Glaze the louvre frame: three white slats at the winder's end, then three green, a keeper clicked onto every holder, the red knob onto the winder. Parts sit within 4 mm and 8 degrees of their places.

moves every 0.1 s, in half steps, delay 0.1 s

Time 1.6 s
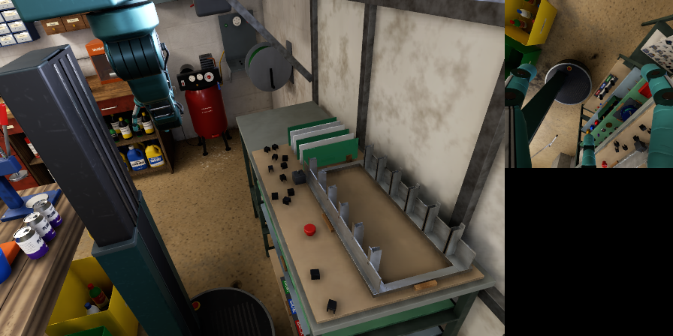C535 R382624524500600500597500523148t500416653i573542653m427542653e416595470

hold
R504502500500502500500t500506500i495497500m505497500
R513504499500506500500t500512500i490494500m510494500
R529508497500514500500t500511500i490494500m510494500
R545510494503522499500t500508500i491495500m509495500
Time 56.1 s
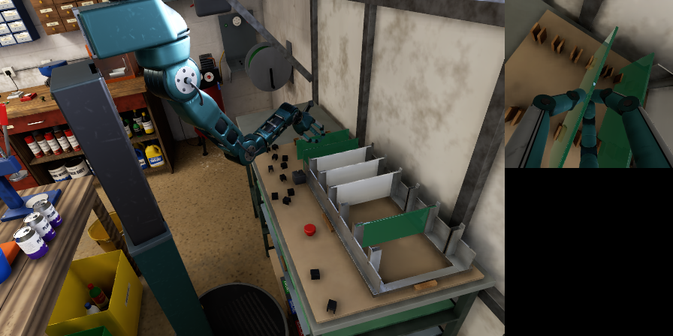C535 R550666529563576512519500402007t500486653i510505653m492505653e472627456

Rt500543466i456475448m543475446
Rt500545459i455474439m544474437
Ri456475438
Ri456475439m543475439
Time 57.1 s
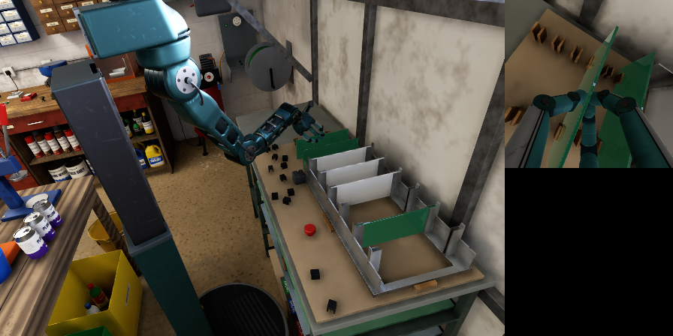C535 R550667529563577512518500402000t500488652i505503651m495503651e472627456

R500488500
R500476500
R500458500
R500440500
R500420500
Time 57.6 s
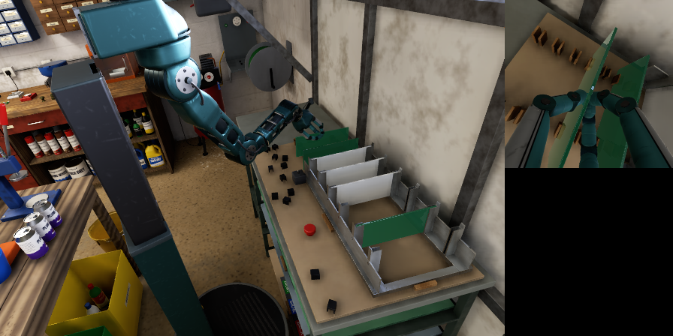C535 R550662529563577512519500402000t500488652i505503651m495503651e473627456

R499410496
R503416476
R510430451t500544461
R517442424
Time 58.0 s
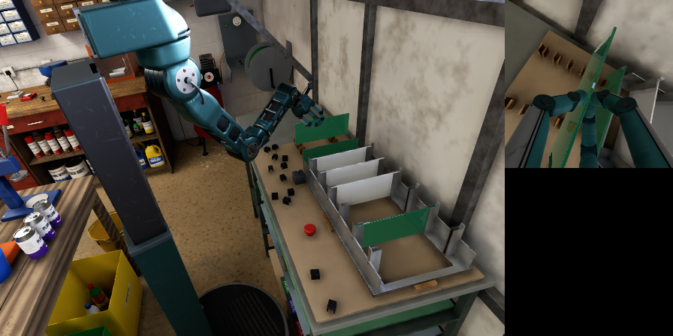C535 R550645527563576512519500402000t500488652i505503651m495503651e475625457

R519454404
R521464394500500498500
R521468392
R521474390498502498500
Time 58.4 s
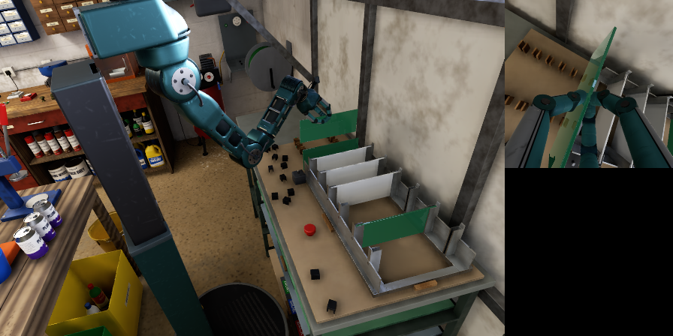C535 R554635509564576513519501402000t500488652i505503651m495503651e477627450

R521476390
R522482388
R522486388
R522490388
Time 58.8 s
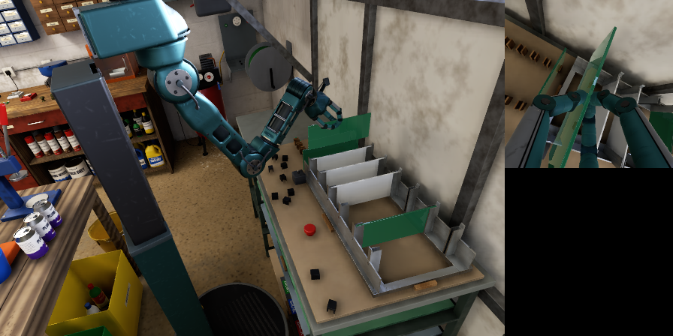C535 R558630485564575512519500402000t500488652i505503651m495503651e479629440

R522490388
R522492388
R522494388
R521496390
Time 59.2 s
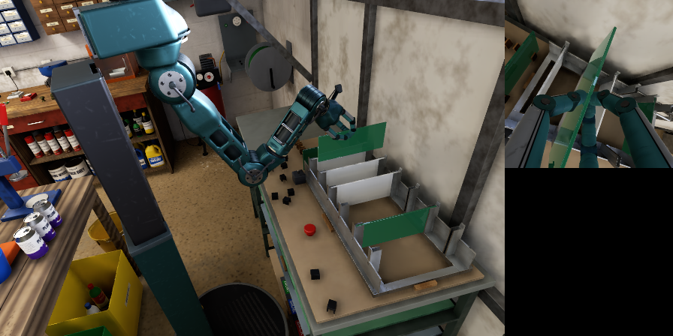C535 R563628461564575512518500402000t500488652i505503651m495503651e481629430

R521496390
R521498390
R521502392498502500500
R519510402
